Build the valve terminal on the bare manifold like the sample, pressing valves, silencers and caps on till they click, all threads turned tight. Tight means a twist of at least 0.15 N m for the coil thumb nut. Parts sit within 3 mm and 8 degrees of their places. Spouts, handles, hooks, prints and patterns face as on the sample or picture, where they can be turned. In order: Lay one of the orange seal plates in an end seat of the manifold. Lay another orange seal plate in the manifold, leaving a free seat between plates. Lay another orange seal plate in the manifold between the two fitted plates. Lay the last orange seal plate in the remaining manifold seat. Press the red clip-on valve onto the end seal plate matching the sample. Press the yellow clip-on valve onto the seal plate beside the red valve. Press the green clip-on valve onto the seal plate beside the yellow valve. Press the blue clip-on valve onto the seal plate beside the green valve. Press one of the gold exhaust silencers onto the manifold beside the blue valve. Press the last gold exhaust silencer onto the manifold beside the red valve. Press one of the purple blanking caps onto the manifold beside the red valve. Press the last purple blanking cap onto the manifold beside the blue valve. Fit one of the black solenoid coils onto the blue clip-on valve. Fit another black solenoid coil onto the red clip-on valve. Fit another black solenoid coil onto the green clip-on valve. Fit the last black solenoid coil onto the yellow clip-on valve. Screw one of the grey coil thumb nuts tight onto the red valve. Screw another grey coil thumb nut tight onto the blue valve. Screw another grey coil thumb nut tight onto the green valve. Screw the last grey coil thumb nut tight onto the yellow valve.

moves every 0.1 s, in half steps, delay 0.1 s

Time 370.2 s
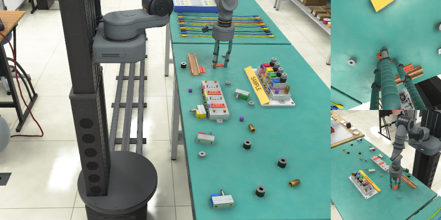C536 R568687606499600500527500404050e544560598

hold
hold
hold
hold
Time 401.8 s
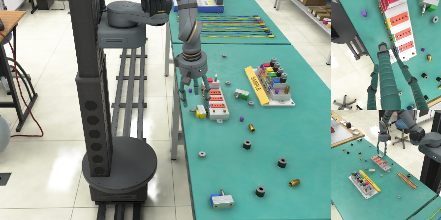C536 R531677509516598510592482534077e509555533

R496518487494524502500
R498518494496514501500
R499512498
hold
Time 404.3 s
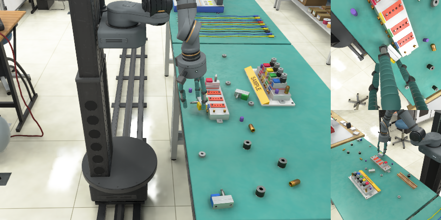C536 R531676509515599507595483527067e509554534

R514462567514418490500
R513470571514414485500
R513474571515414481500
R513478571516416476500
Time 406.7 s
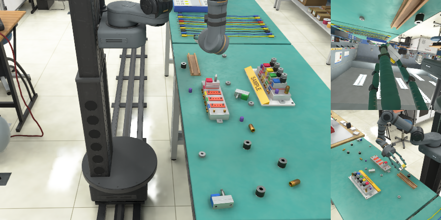C536 R548649599500531595449582473067e537567538

R508494548519480440500
R508496541517486451500
R507502531513490461500
R504508520509494474500
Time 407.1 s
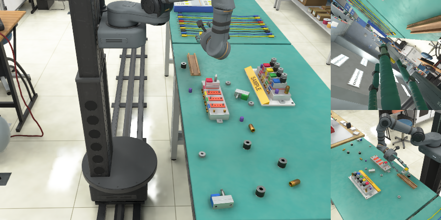C536 R550648609497518598490598481067e544575542

R501512510504498486500
R499510504
R500504500499500498500
hold
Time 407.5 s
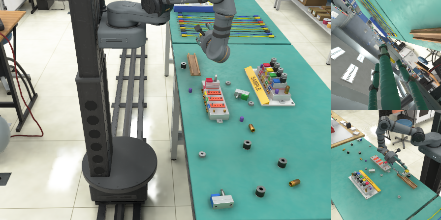C536 R550650611497516599500599484067e547580543

hold
B500499500
B500494500
B500484500
B499472500
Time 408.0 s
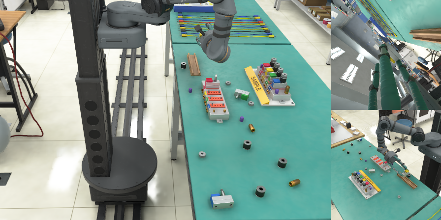C536 R550650611497516599500599484067e547580542

B499461499
B500452499
B499444499
B499438500
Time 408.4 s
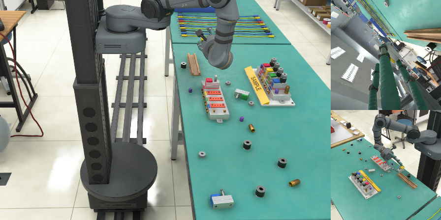C536 R551650595497516599500599484067e548580526

B499435500
B499434499
B499435499
B499438499
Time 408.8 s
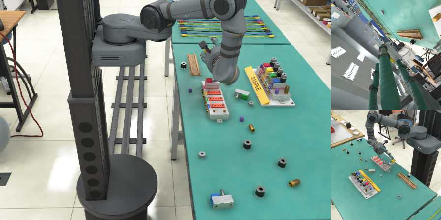C536 R552650566498516599500599484067e549580498

B500443499
B500450499
B499458500
B499468500
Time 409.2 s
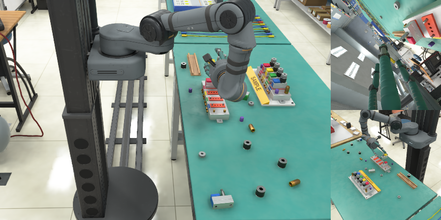C536 R553650541498516599500599484067e549580473

B500479500
B500490500
hold
hold
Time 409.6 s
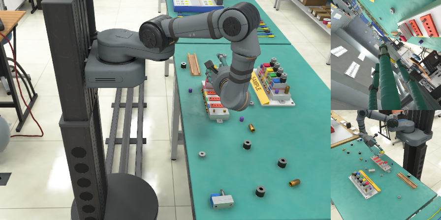C536 R553650530498516599500599484067e550580463

hold
hold
hold
hold
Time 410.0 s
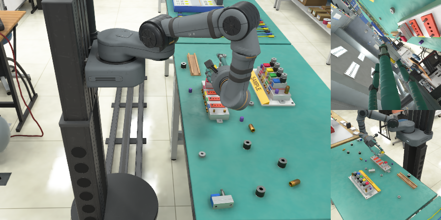C536 R553650531498516599500599484067e550580463

hold
R500508500
R501520502
R501544502
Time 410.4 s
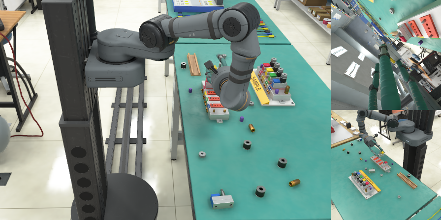C536 R553651531498516599500599484067e550580463

R501564502
R501566502
R501556502
R500542500
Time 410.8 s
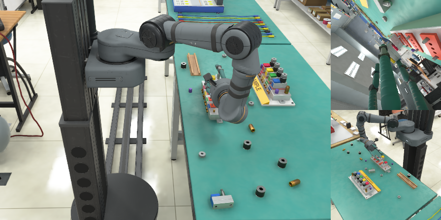C536 R553664532497515599500599485067e553592461

R500526500
R502512499
R500504500
hold
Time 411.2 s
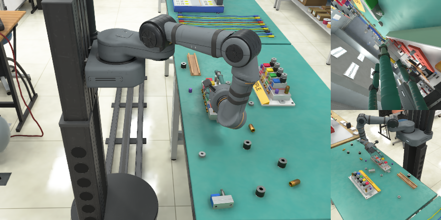C536 R553669532498516599500599484067e554598461

hold
R500500500500500500490
R500504500
R500508500502500501500
R500510500
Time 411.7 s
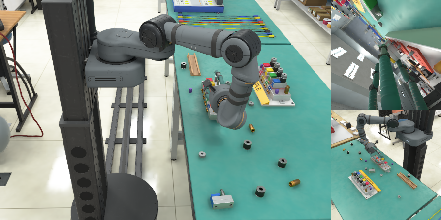C536 R553670532498516599500599484067e554598461

R501512498
R500512500
R500512500
R500512500
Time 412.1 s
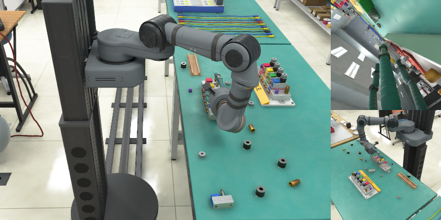C536 R553672532498515599499599485066e554602460

R500514500
R500520500
R500524500
R501528502
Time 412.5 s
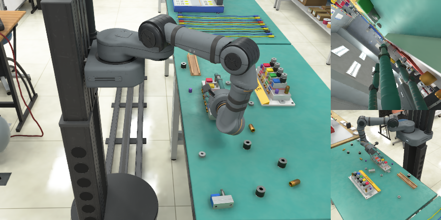C536 R553672531498512599499599488066e554604460

hold
R504502501500500500500
hold
hold
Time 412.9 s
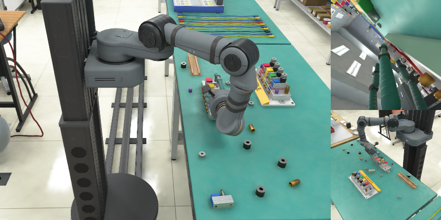C536 R553672531498511599499599489066e554605460

hold
hold
hold
hold
R502500499496500501500
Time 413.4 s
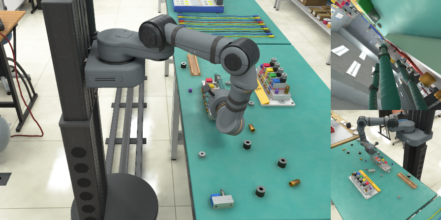C536 R553672532498512599500599488066e554605460

R500498500494500502500
R500498500494500502500
hold
hold
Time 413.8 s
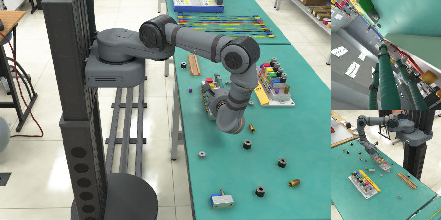C536 R553672532499514599500599486066e554603460

hold
R500500500500500500500
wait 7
R500500500501502502511
hold
R499500498
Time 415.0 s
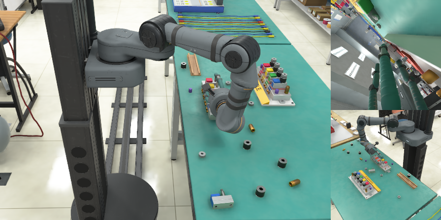C536 R553672532499514599499599486067e554603460

hold
hold
hold
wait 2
R500478500499500502500
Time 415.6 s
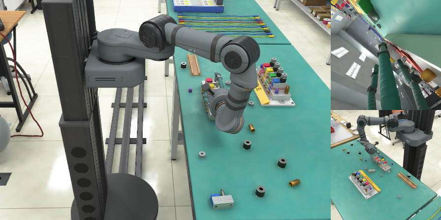C536 R553672531499514599499599486077e553603459

R502454501496502507500
R509442502490508530500
R515444502483514553500
R520460502476520572500
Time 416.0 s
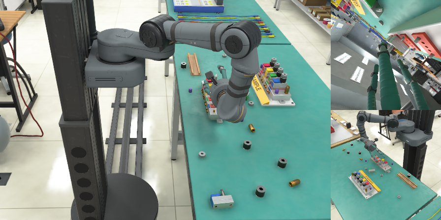C536 R554663532501520598482596480077e552592461

R522476504472526581500
R525486505473534583500
R524492503472538581500
R523496501474544579500
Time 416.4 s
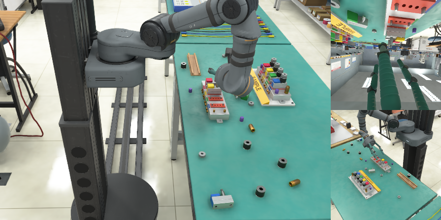C536 R559658532503541591428564473077e549571470

R526498503473548577500
R526500503474552575500
R523500501475556570500
R523502501475562568500
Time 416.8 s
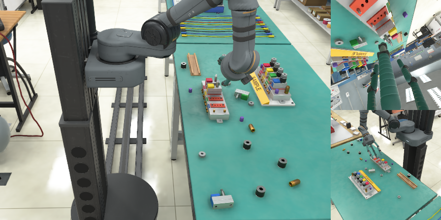C536 R564658533505561579400510498077e544558482

R523502501473564564500
R526504503475568562500
R526504503476572557500
R523506501476576553500
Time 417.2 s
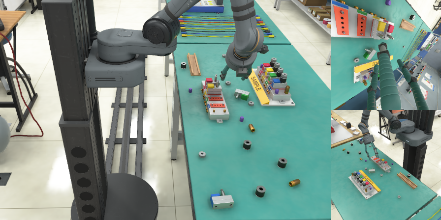C536 R570658533506577563417469547077e539550495

R523508499475578547500
R525510499477580542500
R525514501478582538500
R523520501477584534500
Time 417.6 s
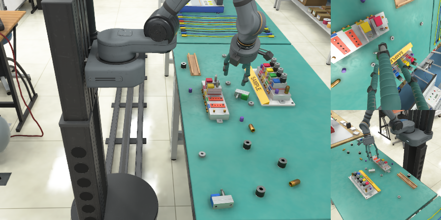C536 R575660533509590544471460587077e536546508

R523528501478584530500
R521542500482576522500
R516558499484564515500
R510564499488542510500
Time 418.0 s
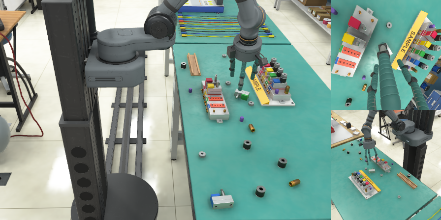C536 R579668533510597524531474591077e538547519

R504564501493522504500
R502552499
R499538498500502500500
R499520498
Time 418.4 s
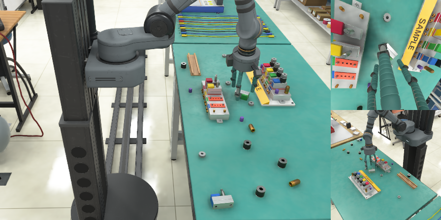C536 R580680533509598519546479587077e546555523

hold
hold
hold
hold
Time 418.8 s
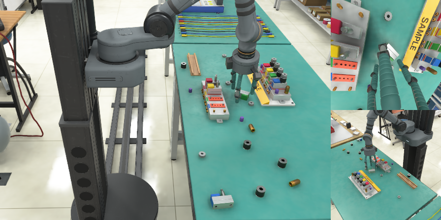C536 R580682533509598519545479587077e548556522

R498506501
R498512501498500501500
R500514500
R500512500
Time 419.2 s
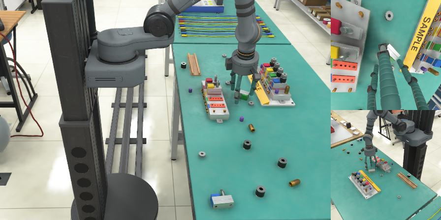C536 R580683533509598518545480587077e548557522

R499508498
hold
hold
hold
R500500500500500500485
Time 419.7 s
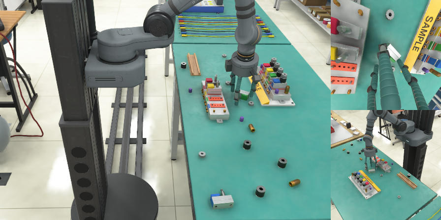C536 R580685533509598518546480587077e549558523

hold
hold
hold
hold
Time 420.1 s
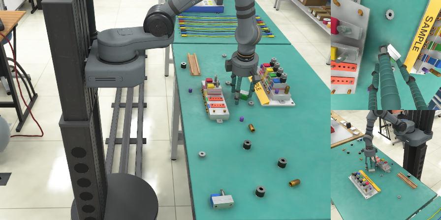C536 R580685533509598518546480587067e549558523

hold
hold
R501476502500500500506
R501450502
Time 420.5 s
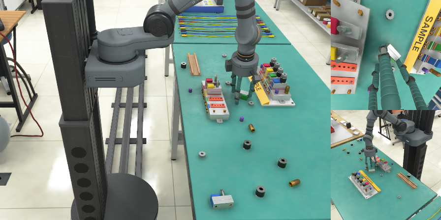C536 R580684533509598518546480587067e549558523

R498424499501492498500
R493408498505480496500
R486412494512454492500
R481428491516432485500
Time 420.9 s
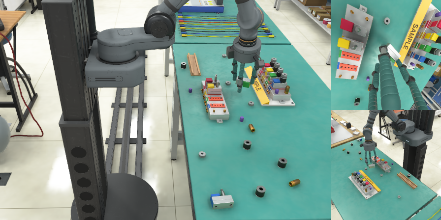C536 R579667533510597521535477591067e539548522

R480448489521420479500
R478466490524416474500
R479478492524416468500
R478484490524420463500
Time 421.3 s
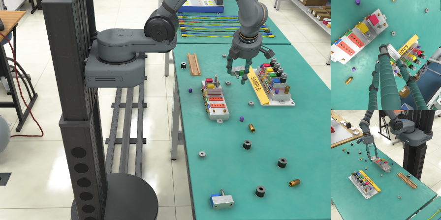C536 R575657530508591540474463589067e533544511

R478486488523422460500
R478490490524424455500
R478494490523426451500
R478494490524430449500
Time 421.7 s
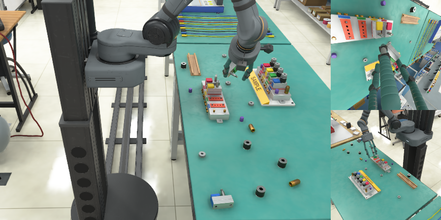C536 R570654528506580559421468552067e534546498

R478496488525432444500
R478498488526434440500
R478498488525438438500
R478498488525442436500
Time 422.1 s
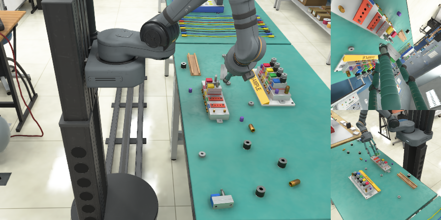C536 R565654526503566575400503502067e538551484

R476500489525446432500
R478502488527450429500
R478506488528452425500
R478508490528456425500
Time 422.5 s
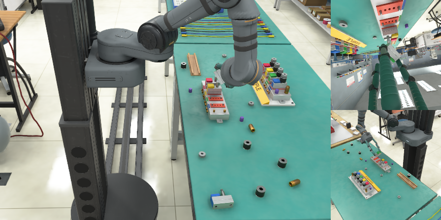C536 R560654523501549587421554471067e542561471

R478510490528462425500
R478514488528466425500
R480524489525474430500
R484532490520480442500
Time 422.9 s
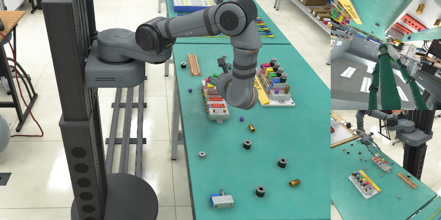C536 R556656521498529596471591471067e546575460

R489542493513488459500
R493548498507494475500
R496542499503498489500
R499532498
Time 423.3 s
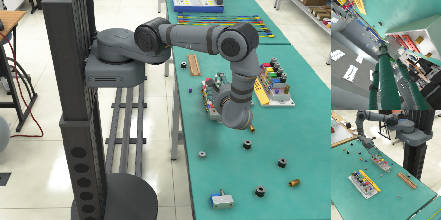C536 R553666520497520598499598480067e549591454

R500516500
hold
R500500500
hold
